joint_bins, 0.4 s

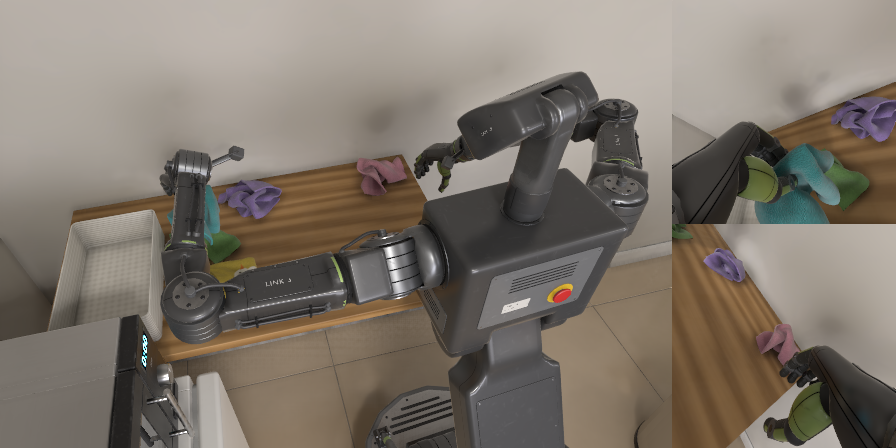R joints 87 43 -93 125 48 -67 66, 448 -68 1019, 8 3 -100, 90 43 8, 57, tips 15 11 124, 21 83 126, 4 83 126, -12 83 122, -28 85 109. L joints 48 94 -38 102 72 -60 32, 462 532 1120, 13 4 -99, -95 -30 -13, 7, tips 16 -35 125, 21 -57 126, 4 -56 126, -12 -78 122, -27 -83 109. Torso joints 476. Base. Camera -444 442 1863, 68 -19 -71, -29 -95 -3

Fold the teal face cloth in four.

128 128 128 128 128 128 128 151 128 128 128 128 128 128 128 128 128 128 128 128 128 128 128 127 115 131 142 137 131 105 0 128 128 128 128 128 128 128 128 128 128 128 128 128 128 128 128 128 128 128
